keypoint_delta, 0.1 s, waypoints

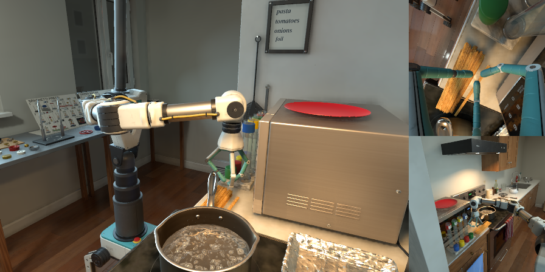R 89 422 794, 0 100 0, 89 0 -46, 18, tips 0 -16 167, 14 7 168, -13 8 168. Base. Camera 1384, 0 29 96, 100 -2 0

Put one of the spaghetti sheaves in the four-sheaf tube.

R498499501481500508516501490t500489500i510506500m490506500 B500500500
